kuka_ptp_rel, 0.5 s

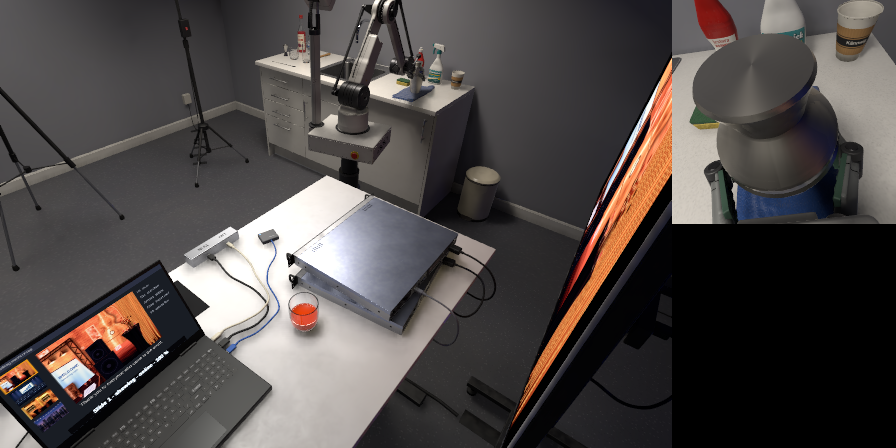R joints 10 36 143 1 35 -1, 831 -146 86, 80 -14 -58, -17 -99 0, 87. Torso joints 354. Base. Camera -1853 -742 927, 72 32 -62, 41 -91 1

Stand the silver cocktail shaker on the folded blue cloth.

PTP_REL {A1 0.05, A2 1.21, A3 1.28, A4 0.07, A5 0.04, A6 -0.08}
GRIP(77.0)
